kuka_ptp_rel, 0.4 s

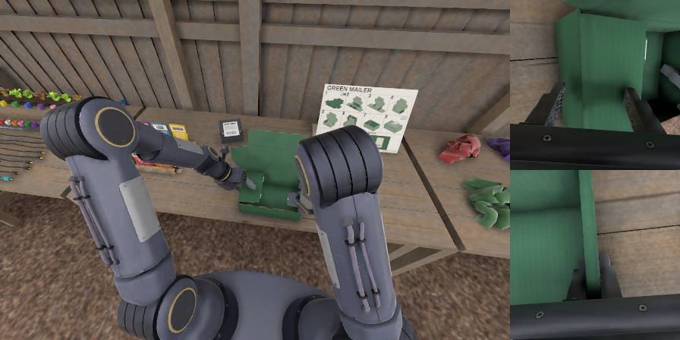R joints -50 53 -44 123 -28 -8 51, 466 -114 24, 48 -2 -88, -3 -100 0, 9. L joints -3 33 -6 111 30 30 -34, 467 110 78, 17 -51 -84, -12 -86 49, 68. Torso joints 491. Base. Head 8 50. Camera 48 12 700, 64 9 -77, 14 -99 0

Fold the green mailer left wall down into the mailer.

R: GRIP(8.3)
L: PTP_REL {A1 -19.15, A2 2.01, A3 -12.80, A4 5.69, A5 -5.80, A6 -16.17, A7 12.22}
